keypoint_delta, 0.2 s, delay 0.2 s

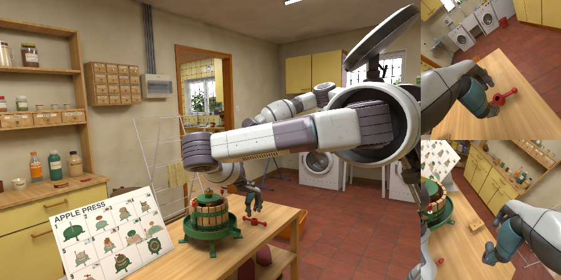R 95 354 1431, -1 100 -1, -98 0 20, 31, tips 24 23 135, 24 93 136, 9 55 93. L 193 553 1290, 0 100 0, -65 1 -76, 54, tips 22 -21 153, 33 -95 155, 9 -95 154. Camera 628, -1 14 99, 100 5 0

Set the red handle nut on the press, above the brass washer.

R500500500504501500495501501t500501499i500500500m500500500 L503545501506501510490501490t500494500i500508500m500506500
